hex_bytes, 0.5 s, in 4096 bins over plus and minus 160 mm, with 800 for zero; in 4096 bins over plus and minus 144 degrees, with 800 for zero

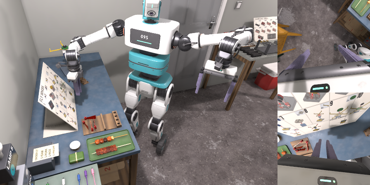R -351 734 946, 1 100 1, 6 -1 100, 21. L 385 546 723, 0 100 0, -89 0 45, 128. Base. Camera 871, 3 60 80, 100 -5 0

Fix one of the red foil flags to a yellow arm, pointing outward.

5A93A0A4B801802773D5F800800800800800800000800800800
